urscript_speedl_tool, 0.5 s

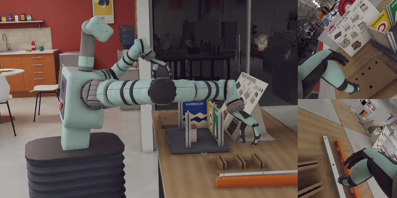R 345 432 1309, 0 100 0, 59 1 -81, 31, tips 10 18 104, 18 61 105, 3 62 106. L 57 297 2015, 2 100 -1, -100 2 -7, 61, tips 9 -3 104, 18 -77 105, 3 -77 105. Base. Camera 1413, -1 20 98, 100 3 0

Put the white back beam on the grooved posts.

speedl(in_tool([0.013, 0.069, 0.074, 0.00, -0.01, 0.69]), a=5) # right
rq_move(159) # right
set_thumb([0.000, 0.000, 0.000]) # right
set_index([0.000, 0.000, 0.000]) # right
set_middle([0.000, 0.000, 0.000]) # right
speedl(in_tool([-0.188, 0.046, -0.030, -0.02, 0.00, -0.04]), a=5) # left
rq_move(61) # left
set_thumb([0.000, 0.000, 0.000]) # left
set_index([0.000, 0.000, 0.000]) # left
set_middle([0.000, 0.000, 0.000]) # left
set_base([0.000, 0.000, 0.000])
